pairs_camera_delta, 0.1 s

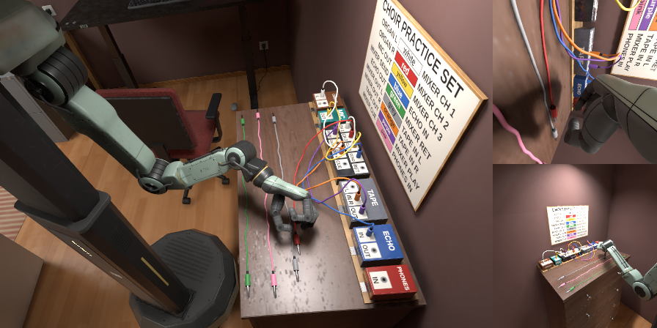R 139 186 798, 13 98 -12, 99 -14 -6, 9, tips 22 36 128, 23 76 130, 8 53 90, -13 48 80. Base. Camera 797, -12 -64 -76

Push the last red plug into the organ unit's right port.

position x=+2 y=+4 z=+6 rotation rx=-0.1 ry=-0.3 rz=-0.4 grip=-2 thumb thumb_x=+0 thumb_y=+1 thumb_z=+0 index index_x=+0 index_y=-3 index_z=+0 middle middle_x=+0 middle_y=+0 middle_z=+0 ring ring_x=+0 ring_y=+0 ring_z=+0 | base forward=+0 left=+0 turn_left=+0.0
